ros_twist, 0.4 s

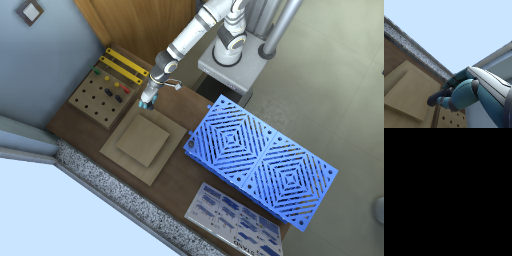R 513 -109 303, 13 -3 -99, 97 -19 13, 18, tips 13 24 104, 17 54 105, 3 55 105. Base. Camera 675 217 1264, -18 -13 -98, -56 83 -1

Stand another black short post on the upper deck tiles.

twist: {linear: {x: -0.020, y: 0.234, z: 0.041}, angular: {x: 0.01, y: 0.00, z: 0.32}}
gripper: {position: 0.002}
thumb: {thumb_x: 0.000, thumb_y: 0.001, thumb_z: -0.002}
index: {index_x: 0.000, index_y: -0.001, index_z: 0.000}
middle: {middle_x: -0.001, middle_y: 0.000, middle_z: -0.002}
cmd_vel: {linear: {x: 0.000, y: 0.000}, angular: {z: 0.000}}
